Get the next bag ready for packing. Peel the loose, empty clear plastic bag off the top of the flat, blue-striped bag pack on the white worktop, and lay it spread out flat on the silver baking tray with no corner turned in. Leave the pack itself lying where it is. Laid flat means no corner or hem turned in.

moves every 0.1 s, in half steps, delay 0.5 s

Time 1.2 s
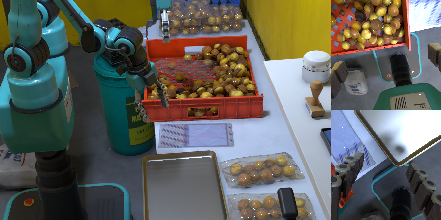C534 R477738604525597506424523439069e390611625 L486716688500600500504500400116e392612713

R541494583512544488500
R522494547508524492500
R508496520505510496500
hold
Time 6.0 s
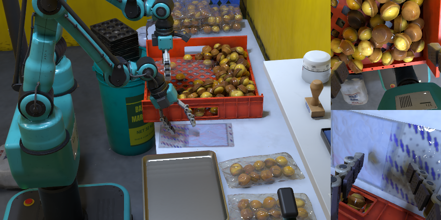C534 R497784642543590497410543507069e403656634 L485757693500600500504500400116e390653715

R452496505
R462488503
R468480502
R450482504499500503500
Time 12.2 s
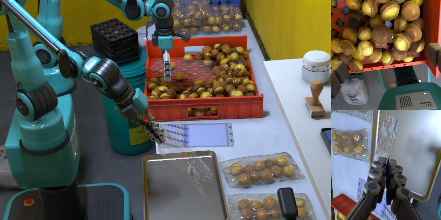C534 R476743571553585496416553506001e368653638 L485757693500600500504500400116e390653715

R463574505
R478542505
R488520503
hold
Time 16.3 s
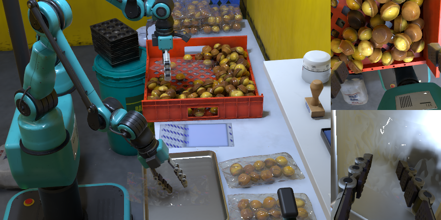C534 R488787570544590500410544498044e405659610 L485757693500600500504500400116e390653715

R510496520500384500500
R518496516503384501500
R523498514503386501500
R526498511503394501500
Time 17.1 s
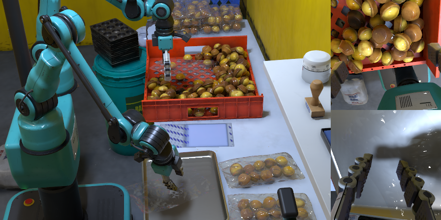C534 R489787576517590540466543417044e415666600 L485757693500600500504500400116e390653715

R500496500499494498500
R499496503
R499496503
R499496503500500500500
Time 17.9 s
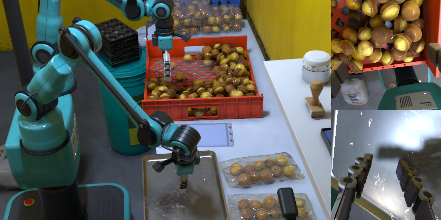C534 R493787577493590543513544411044e426674597 L485757693500600500504500400116e390653715

R491500499500442500500
R491498499500440500500
R491496499500438500500
R491496499500438500500
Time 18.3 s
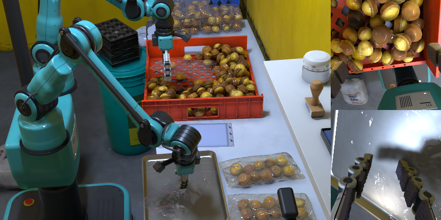C534 R493787577492590543517544412044e426674597 L485757693500600500504500400116e390653715

R490498498500442500500
R493498499500458500500
hold
hold
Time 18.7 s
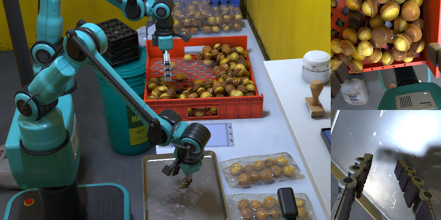C534 R492787576479590538544544422044e429676598 L485757693500600500504500400116e390653715

hold
hold
R498484501
R498466501
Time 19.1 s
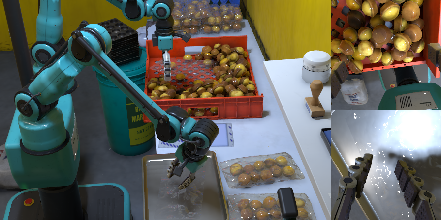C534 R490787576469590530565544438044e432678599 L485757693500600500504500400116e390653715

R492432497500506500500
R485400489500512500500
R469376472500520500500
R455366456500524500500
R445378445500524500500
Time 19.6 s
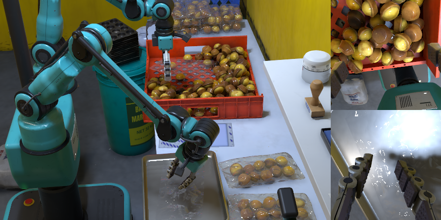C534 R490787576468590530566544439044e432678600 L485757693500600500504500400116e390653715

R443398446500520500500
R457434459
hold
hold
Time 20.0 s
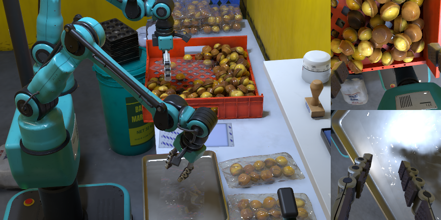C534 R489774574469590531563544436045e426672602 L485757693500600500504500400116e390653715

R496494500
hold
hold
hold
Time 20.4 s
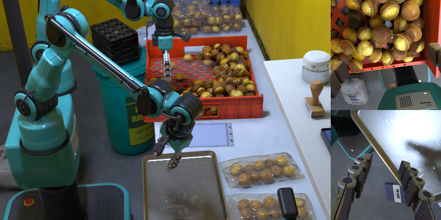C534 R481757566474590535555544429045e416666602 L485757693500600500504500400116e390653715

hold
hold
hold
hold
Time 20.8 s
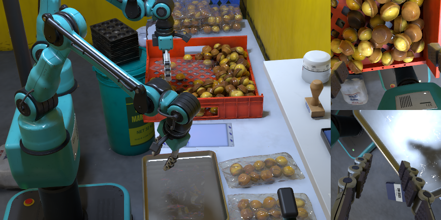C534 R480756564474590535555544429045e415665602 L485757693500600500504500400116e390653715

hold
hold
hold
hold
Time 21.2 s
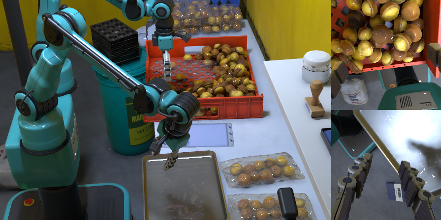C534 R480756564474590535555544429045e415665602 L485757693500600500504500400116e390653715

hold
hold
hold
hold
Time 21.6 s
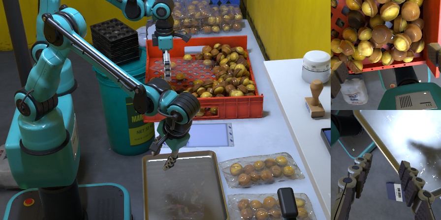C534 R480756564473590535555544429045e415665602 L485757693500600500504500400116e390653715

done
